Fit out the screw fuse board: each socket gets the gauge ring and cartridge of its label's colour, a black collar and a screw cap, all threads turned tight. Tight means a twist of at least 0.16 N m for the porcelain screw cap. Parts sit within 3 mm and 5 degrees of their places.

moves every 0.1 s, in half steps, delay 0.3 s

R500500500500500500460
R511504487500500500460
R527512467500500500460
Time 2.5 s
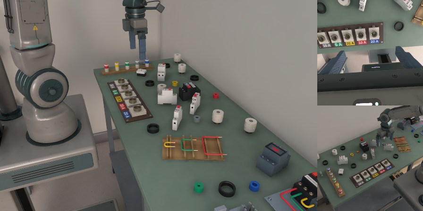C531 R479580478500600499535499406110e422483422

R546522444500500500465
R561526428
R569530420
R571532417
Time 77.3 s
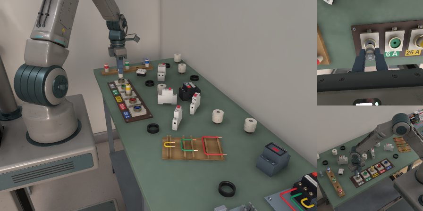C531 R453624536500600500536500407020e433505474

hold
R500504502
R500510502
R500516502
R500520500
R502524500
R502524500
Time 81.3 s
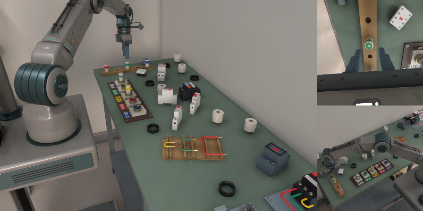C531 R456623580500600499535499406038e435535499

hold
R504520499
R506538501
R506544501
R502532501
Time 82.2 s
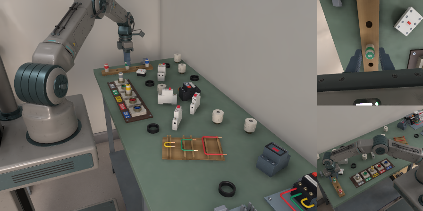C531 R457632580500600500535500406038e436541501

hold
hold
hold
hold
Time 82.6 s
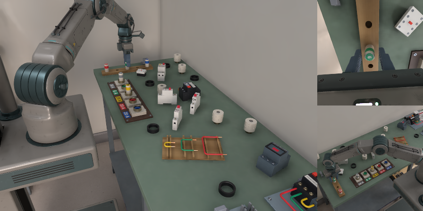C531 R456633580500600500535499406026e436541501

hold
R500474500
R500444498
R500414492
R501406479
R504414454500500502500
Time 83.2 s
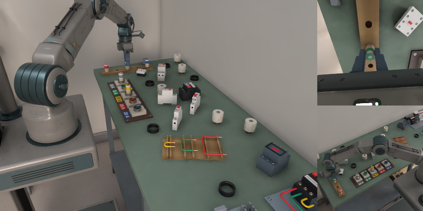C531 R456631580500600499535499406020e436540501

R503434425
R504462404
R504484396
R505498392
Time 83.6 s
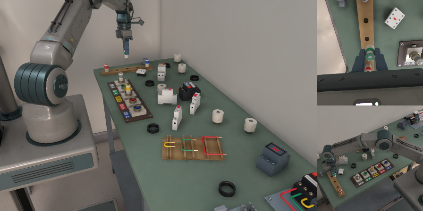C531 R457614576500600500535500406020e435528495

R505500392
R507500389
R507500389
R505502392
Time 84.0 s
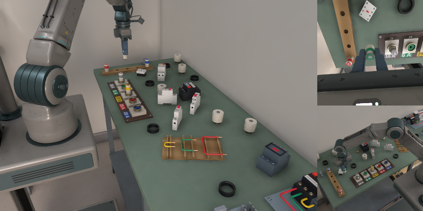C531 R457609556500600501535501406020e434510480

R504510396
R503540417
R503566444
R502570473
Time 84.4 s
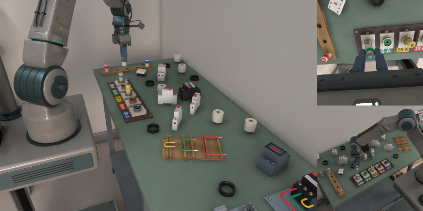C531 R459609533500600501535501406020e433499465

R502554491500500498500
R500530498
hold
R500500500
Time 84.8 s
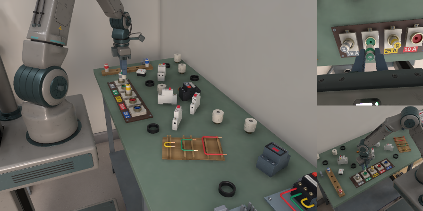C531 R459620520499600500535500406020e435498463

hold
hold
hold
hold
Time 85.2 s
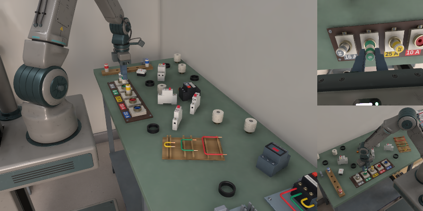C531 R459624520500600500535500406020e435499465

R500504502
R500510502
R500516502
R500520500
R500524500
R500524500
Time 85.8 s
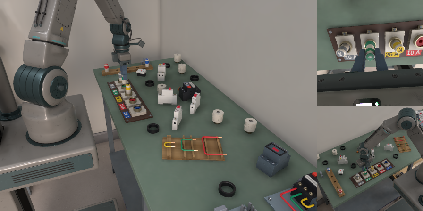C531 R459625520500600500535500406020e436500466

R500524500
R500524498
R500522498
hold
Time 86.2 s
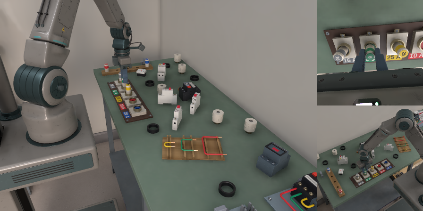C531 R459629521500600500535500406020e437502469

R500512498
R500506498
R500504498
hold
hold
